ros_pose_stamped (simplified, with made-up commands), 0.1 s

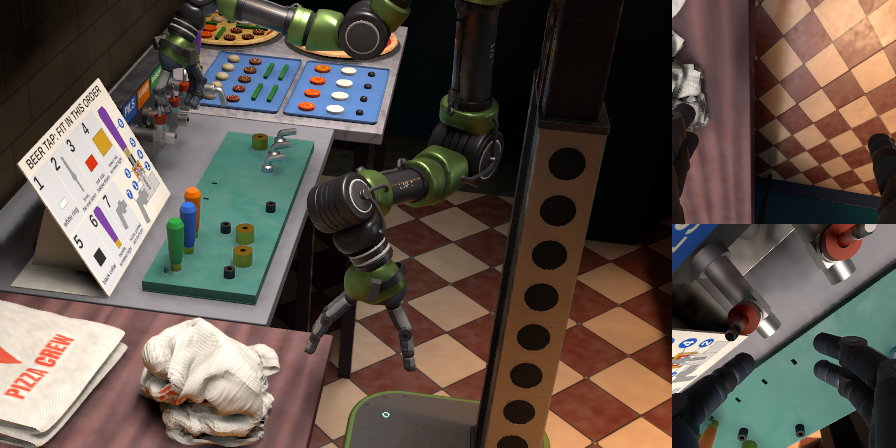R 657 -183 158, -1 -1 -100, -54 -84 1, 45, tips 0 -31 145, 12 31 147, -12 30 147. L 183 516 102, 10 17 -98, -100 -1 -10, 126, tips 0 75 145, 12 -74 147, -12 -74 147. Base. Camera 107 1697 994, 9 -86 -50, -99 -14 6
right_pose: {position: {x: 0.6573, y: -0.1832, z: 0.1585}, orientation: {x: 0.959, y: -0.283, z: -0.001, w: 0.006}}
right_gripper: {position: 0.0447}
right_thumb: {thumb_x: 0.0000, thumb_y: -0.0314, thumb_z: 0.1454}
right_index: {index_x: 0.0115, index_y: 0.0306, index_z: 0.1469}
right_middle: {middle_x: -0.0115, middle_y: 0.0301, middle_z: 0.1466}
left_pose: {position: {x: 0.1829, y: 0.5163, z: 0.1022}, orientation: {x: -0.710, y: 0.698, z: 0.025, w: 0.094}}
left_gripper: {position: 0.1261}
left_thumb: {thumb_x: 0.0000, thumb_y: 0.0752, thumb_z: 0.1454}
left_index: {index_x: 0.0115, index_y: -0.0741, index_z: 0.1465}
left_middle: {middle_x: -0.0115, middle_y: -0.0741, middle_z: 0.1465}
base: {forward: 0.0000, left: 0.0000, turn_left: 0.000}

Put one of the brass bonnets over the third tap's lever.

right_pose: {position: {x: 0.6131, y: -0.2251, z: 0.1449}, orientation: {x: 0.978, y: -0.208, z: -0.003, w: 0.006}}
right_thumb: {thumb_x: 0.0000, thumb_y: -0.0315, thumb_z: 0.1453}
right_index: {index_x: 0.0115, index_y: 0.0310, index_z: 0.1468}
right_middle: {middle_x: -0.0115, middle_y: 0.0302, middle_z: 0.1465}
left_pose: {position: {x: 0.1832, y: 0.5160, z: 0.1024}, orientation: {x: -0.709, y: 0.698, z: 0.026, w: 0.094}}
